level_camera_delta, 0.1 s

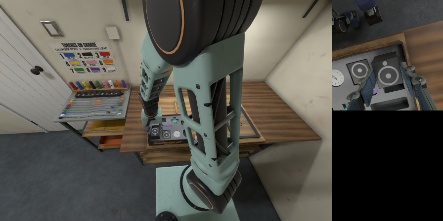R -68 598 323, 1 100 0, -100 1 -7, 51. Base. Camera 724, 0 78 63, 100 0 0

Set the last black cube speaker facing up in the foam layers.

R500504500500500500492 B500500500
